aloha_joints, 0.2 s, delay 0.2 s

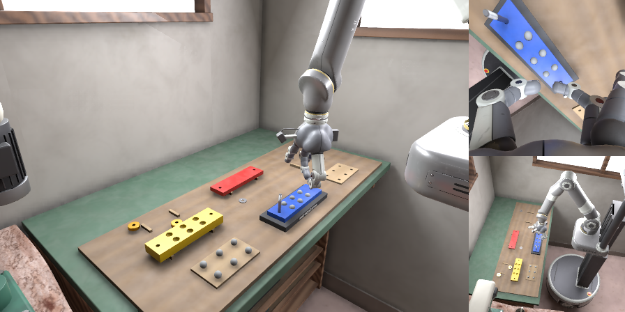R joints -1 32 0 133 -4 17 35, 439 8 89, 0 0 -100, 79 -61 0, 20, tips 0 -23 158, 30 124 157, 0 20 160, -30 123 159. Torso joints 824. Base. Camera -1 708 516, 67 -62 -40, -68 -73 0
[-0.023, 0.563, -0.001, 2.323, -0.075, 0.292, 0.605, 0.13, 0.000, -0.023, 0.158, 0.030, 0.124, 0.157, 0.000, 0.020, 0.160, -0.030, 0.123, 0.159, 0.824, 0.000, 0.000, 0.000]

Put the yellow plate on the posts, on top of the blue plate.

[-0.003, 0.455, 0.019, 2.331, -0.131, 0.413, 0.596, 0.13, 0.000, -0.023, 0.158, 0.030, 0.124, 0.157, 0.000, 0.020, 0.160, -0.030, 0.125, 0.157, 0.824, 0.000, 0.000, 0.000]
